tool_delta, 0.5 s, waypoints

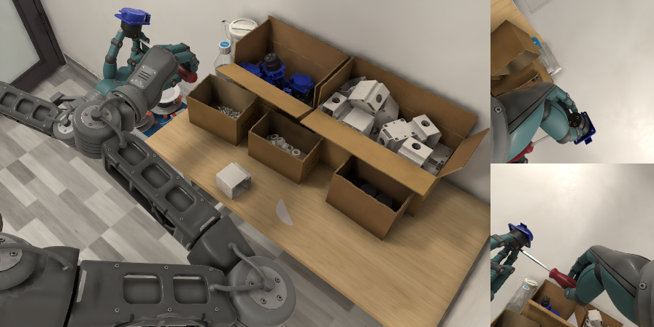R -124 557 641, 41 63 66, 38 -77 50, 18, tips 15 31 123, 21 64 125, 4 64 124, -12 62 121. L -236 560 747, 28 -84 45, -55 -53 -64, 27, tips 15 -25 124, 24 -67 125, 6 -67 125, -11 -44 56. Base. Camera 1579, 0 80 60, 100 0 0

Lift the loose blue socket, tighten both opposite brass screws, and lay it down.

R501502500528502503485t502528488i499480493m500494498r500497498 L498499502476500498485t499481495i498511497m500508497r500500500 B500500500
